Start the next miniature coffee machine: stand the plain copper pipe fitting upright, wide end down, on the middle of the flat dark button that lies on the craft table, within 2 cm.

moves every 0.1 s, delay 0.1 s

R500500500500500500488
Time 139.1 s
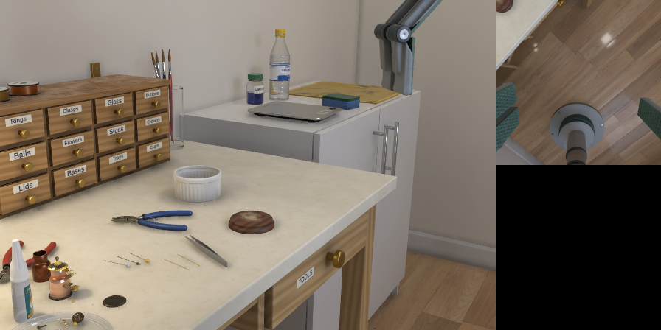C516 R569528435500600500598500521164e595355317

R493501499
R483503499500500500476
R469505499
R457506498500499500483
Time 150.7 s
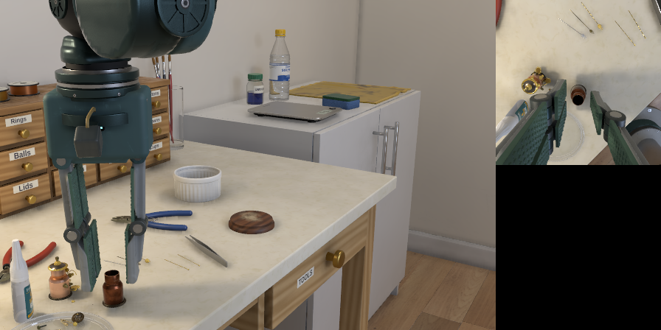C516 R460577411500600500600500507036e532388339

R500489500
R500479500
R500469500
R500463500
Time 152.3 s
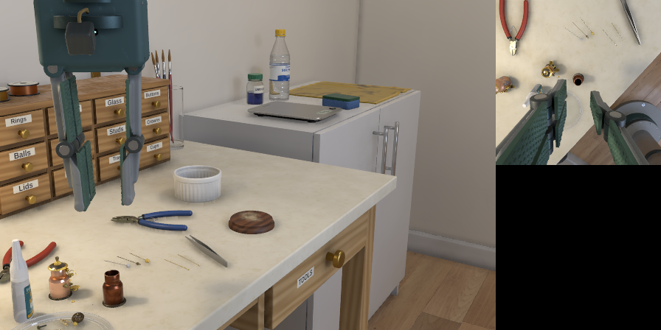C516 R460552411500600500600500507036e543375328

hold
hold
hold
hold
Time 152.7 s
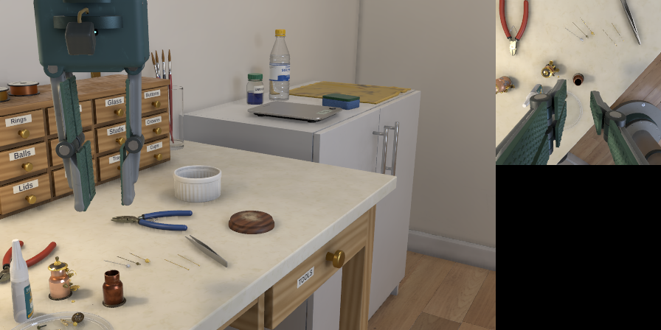C516 R460552411500600500600500507036e543375328

done
